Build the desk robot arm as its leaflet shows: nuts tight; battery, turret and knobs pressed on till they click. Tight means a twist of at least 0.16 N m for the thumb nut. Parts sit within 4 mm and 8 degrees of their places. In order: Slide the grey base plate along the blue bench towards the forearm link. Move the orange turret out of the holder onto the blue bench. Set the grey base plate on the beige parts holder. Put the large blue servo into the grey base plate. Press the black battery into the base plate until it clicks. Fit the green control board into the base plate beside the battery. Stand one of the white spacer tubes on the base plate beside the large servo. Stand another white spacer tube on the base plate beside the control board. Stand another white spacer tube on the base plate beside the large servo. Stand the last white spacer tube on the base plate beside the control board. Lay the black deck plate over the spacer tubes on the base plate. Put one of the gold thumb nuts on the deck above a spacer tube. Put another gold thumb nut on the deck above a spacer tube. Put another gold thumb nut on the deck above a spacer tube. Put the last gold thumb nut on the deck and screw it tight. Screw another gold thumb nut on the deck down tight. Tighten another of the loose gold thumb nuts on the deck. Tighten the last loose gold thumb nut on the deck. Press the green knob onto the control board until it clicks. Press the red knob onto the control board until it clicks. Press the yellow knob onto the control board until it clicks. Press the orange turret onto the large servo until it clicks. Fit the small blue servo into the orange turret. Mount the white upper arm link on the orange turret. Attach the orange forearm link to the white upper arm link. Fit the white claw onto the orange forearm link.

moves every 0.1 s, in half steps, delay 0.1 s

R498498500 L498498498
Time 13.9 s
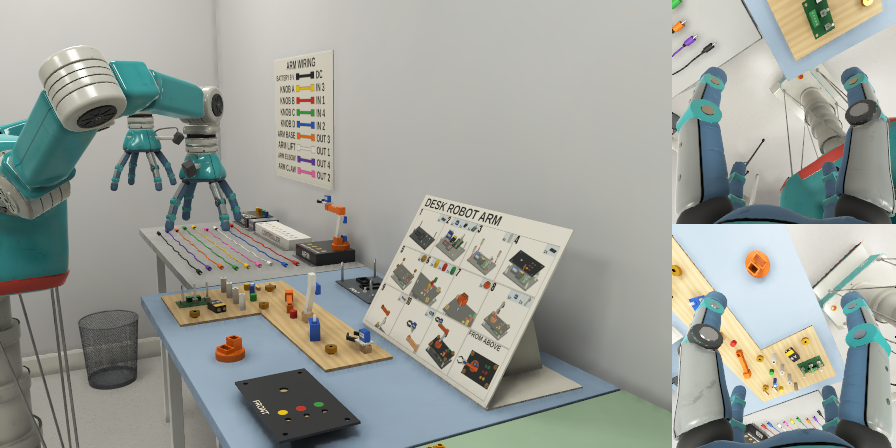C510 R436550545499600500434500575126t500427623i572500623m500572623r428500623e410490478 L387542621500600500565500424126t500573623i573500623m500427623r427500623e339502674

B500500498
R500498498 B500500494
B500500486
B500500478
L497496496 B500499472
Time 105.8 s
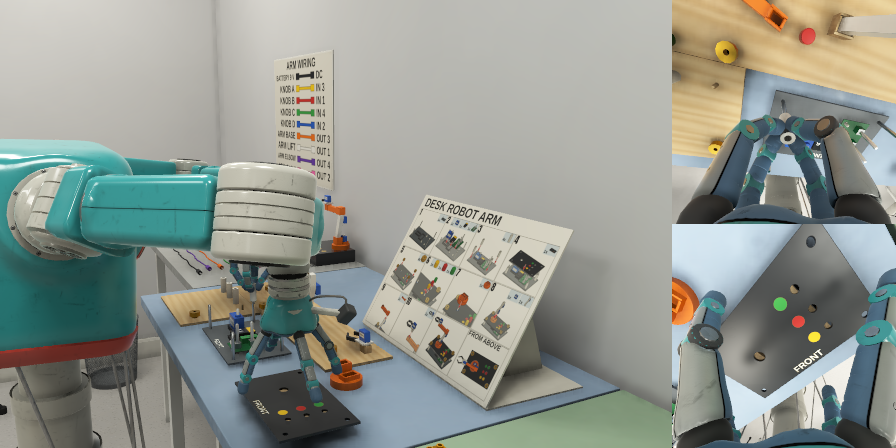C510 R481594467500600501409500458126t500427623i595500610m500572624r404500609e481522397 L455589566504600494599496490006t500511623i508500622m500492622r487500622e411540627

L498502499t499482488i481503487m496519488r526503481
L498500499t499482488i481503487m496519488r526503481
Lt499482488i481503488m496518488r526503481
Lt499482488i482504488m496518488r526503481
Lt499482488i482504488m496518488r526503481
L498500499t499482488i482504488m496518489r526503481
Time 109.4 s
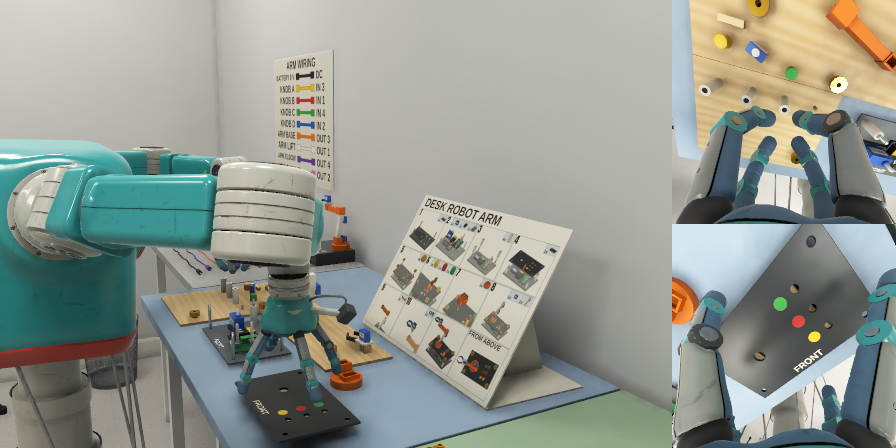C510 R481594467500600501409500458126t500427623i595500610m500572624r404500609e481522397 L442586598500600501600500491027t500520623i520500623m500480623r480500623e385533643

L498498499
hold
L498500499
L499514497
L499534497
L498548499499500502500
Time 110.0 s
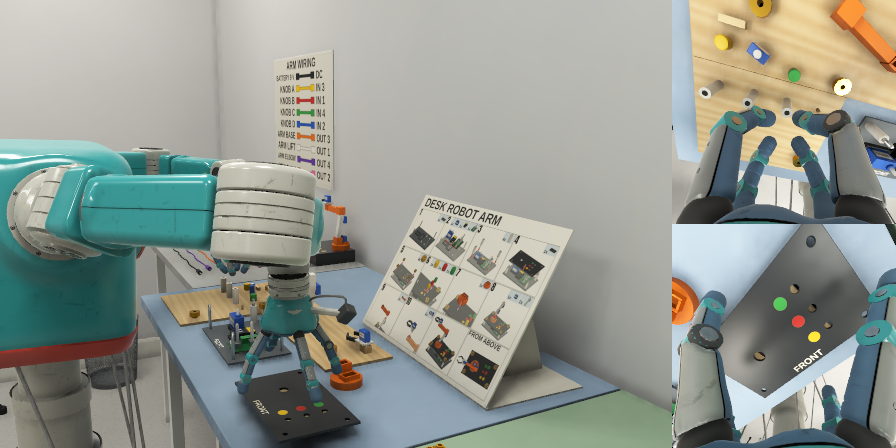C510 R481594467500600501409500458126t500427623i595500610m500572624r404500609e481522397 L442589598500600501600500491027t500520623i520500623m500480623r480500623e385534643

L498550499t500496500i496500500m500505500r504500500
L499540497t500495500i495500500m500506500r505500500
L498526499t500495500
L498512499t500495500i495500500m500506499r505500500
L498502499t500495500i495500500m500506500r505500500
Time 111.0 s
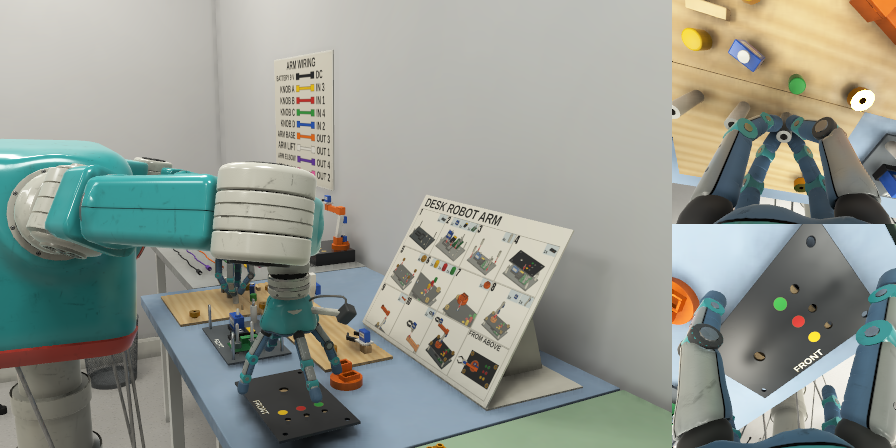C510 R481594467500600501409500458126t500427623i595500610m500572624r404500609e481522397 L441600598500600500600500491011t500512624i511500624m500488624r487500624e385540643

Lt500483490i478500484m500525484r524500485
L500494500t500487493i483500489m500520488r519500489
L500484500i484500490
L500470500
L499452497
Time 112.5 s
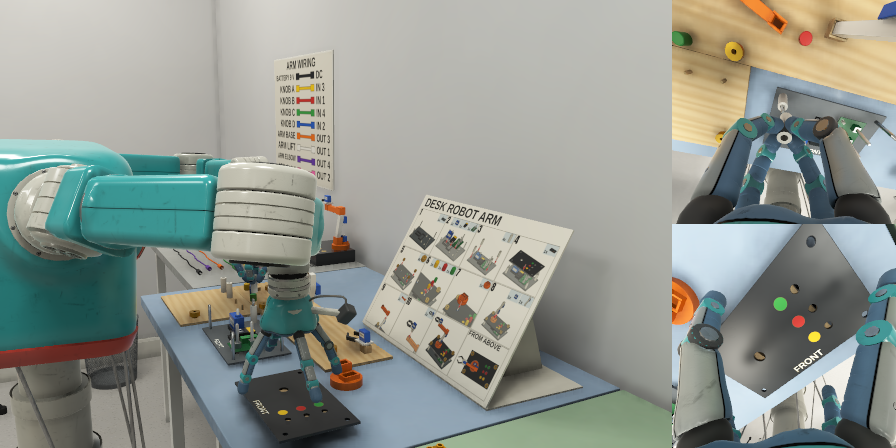C510 R481594467500600500409500458126t500427623i595500610m500572624r404500609e481522397 L457584562500600500600500490007t500511623i510500622m500490623r489500623e415536624

L540488404
L540490404
L538490407
L536490415
L530492427
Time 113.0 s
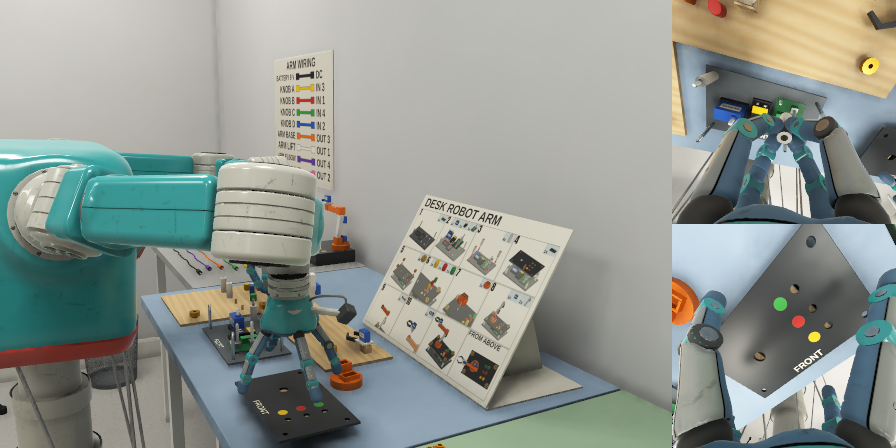C510 R481594467500600500409500458126t500427623i595500610m500572624r404500609e481522397 L468581536500600501600500490007t500511623i510500622m500490623r489500623e431534601

L522502446
L513512466500502500500
L507518483
L501518494
L498510499499500497500t500487493m499519489r518501490
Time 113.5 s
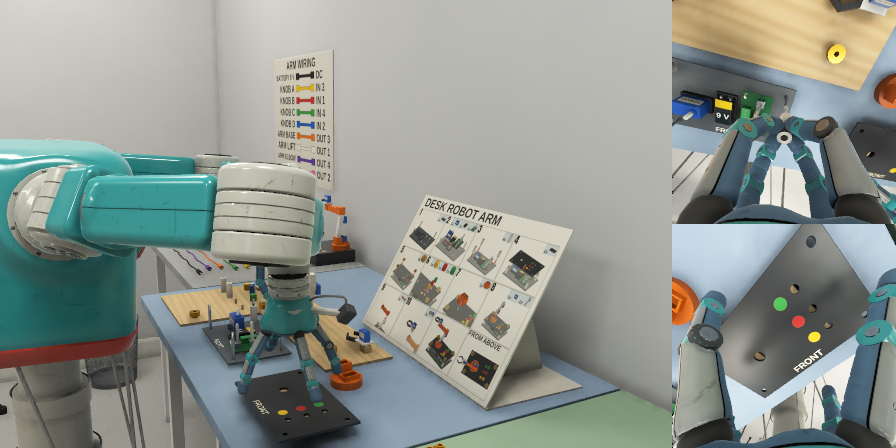C510 R481594467500600501409500458126t500427623i595500610m500572624r404500609e481522397 L473584526499600501599501490007t500511623i510500622m500490623r489500623e435534587

hold
hold
Lm499519489r518501490
Lm499519489
L500500500503500504500m499519489
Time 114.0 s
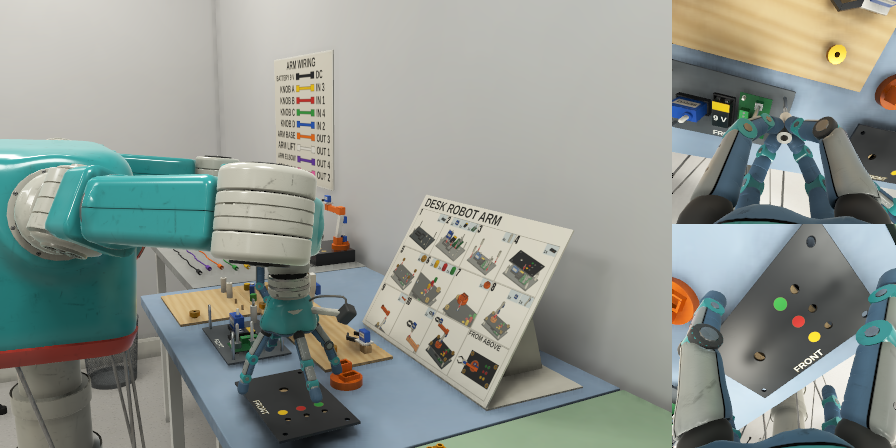C510 R481594467500600501409500458126t500427623i595500610m500572624r404500609e481522397 L473585526501600500599500490007t500511623i510500622m500490623r489500623e435535588

L500504500506500506500i484501490m499519488r518501489
L499506497507500504500i484501490m499519488r518501489
L499506497505500503500i484501490m498519488r518501489
L500504500i484501490m498519488r518501489
L500504500i484501490m498519488r518501489
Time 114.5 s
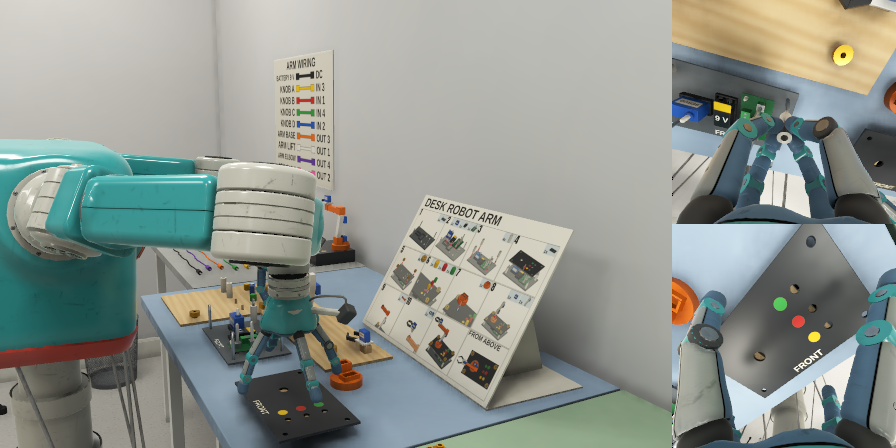C510 R481594467500600501409500458126t500427623i595500610m500572624r404500609e481522397 L473587526497600505599504490007t500511623i510500622m500490623r489500623e436535585

L500508500i484501490m498519488r518501489
L498508499i484501490m498519489
L498510499t500485491i481501488m498521487r520501488
L500498500t500483489i478501485m498524484r523501485
L500490500t500482489i477501484m498526482r524501484
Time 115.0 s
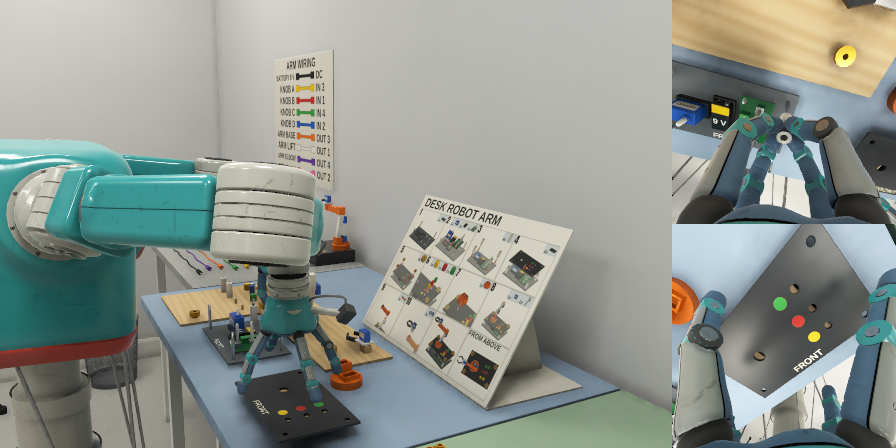C510 R481594467500600501409500458126t500427623i595500610m500572624r404500609e481522397 L473589526497600505599504490007t500511623i510500622m500490623r489500623e436535584

Li477501484m498526482r524501484
Li477501484m498526482r524501484
Li477501484m498526482r524501484
Li477501484m498526482r524501484
Li477501484m498526482r524501484
L498492499i477501484m498526482r524501484
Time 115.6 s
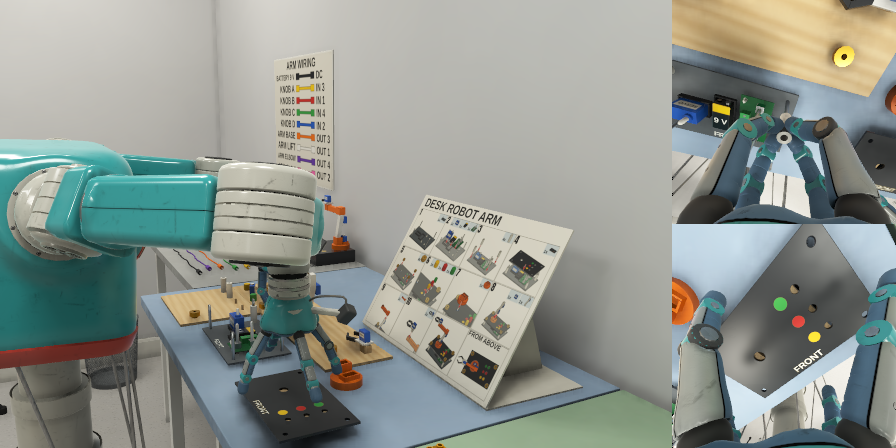C510 R481594467500600501409500458126t500427623i595500610m500572624r404500609e481522397 L474588526497600505599504490007t500510623i510500622m500490623r489500623e436535584

L498488499i477501484m498526482r524501484
Li477501484m498526482r524501484
Li477501484m498526482r524501484
Li477501484m498526482r524501484
Li477501484m498526482r524501484
Li477501484m498526482r524501484
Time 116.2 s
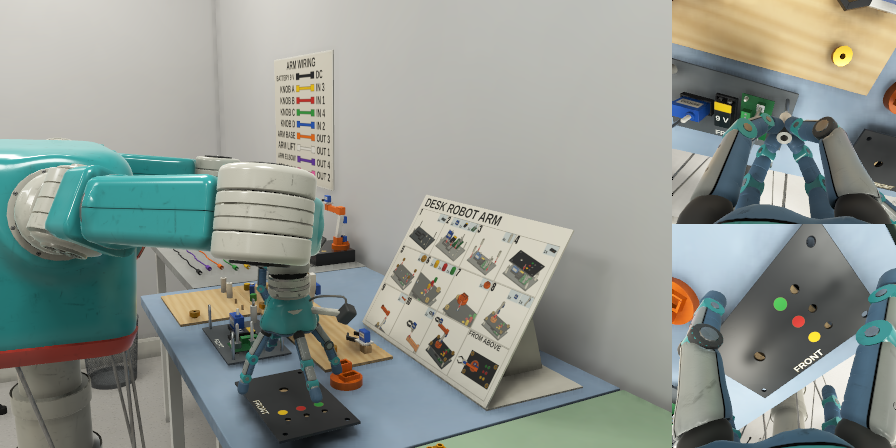C510 R481594467500600501409500458126t500427623i595500610m500572624r404500609e481522397 L474587526497600505599504490007t500510623i510500622m500490623r489500623e436534584

L498498499498502499500i477501484m498526482r524501484
L496500500t499482489i477501484m498526482r524501484
L497502501t499482489i477501484m498526482r524501484
L498506499t499482489i477501484m498526482r524501484
L499508497t499482489i477501484m498526482r524501484
L498508499t499482489i477501484m498526482r524501484
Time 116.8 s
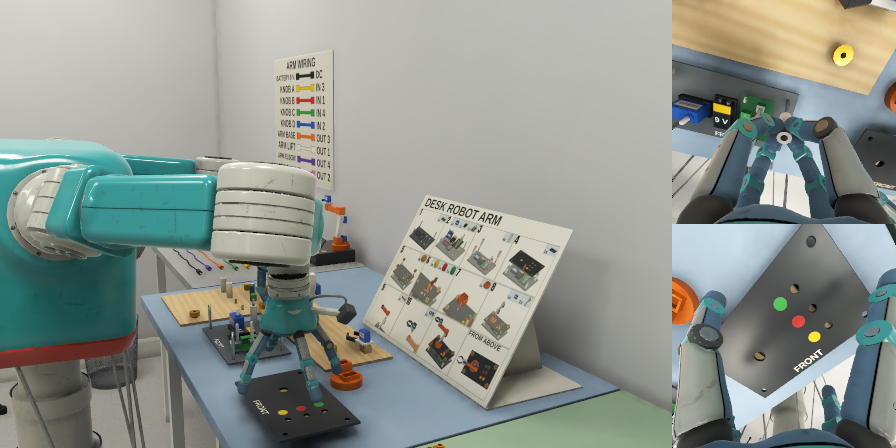C510 R481594467500600501409500458126t500427623i595500610m500572624r404500609e481522397 L473588526497600504599503489007t500510623i510500622m500490623r489500623e436535585

L498506499t499482489i477501484m498526482r524501484
L498502499t499482489i477501484m498526482r524501484
L498500499t499482489i477501484m498526482r524501484
Lt499482489i477501484m498526482r524501484
Li477501484m498526482r524501484
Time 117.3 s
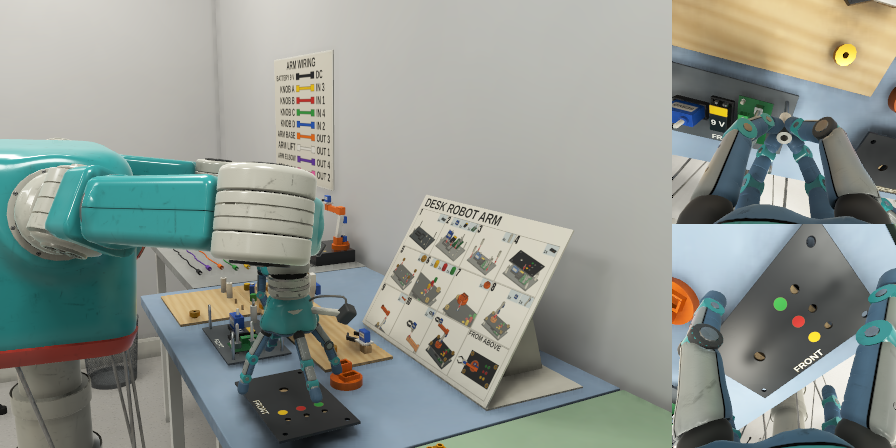C510 R481594467500600501409500458126t500427623i595500610m500572624r404500609e481522397 L473590526497600504599503489007t500510623i510500622m500490623r489500623e436536585

Li477501484m498526482r524501484
L500498500t499482488i477501484m498526482r524501484
L500510500499500502500t499482488i477501484m498526482r524501484
L498524499t499482488i477501484m498526482r524501484
L497536501t499482489i477501484m498526482r524501484
L499540502t499485491i480501487m497523485r521501487
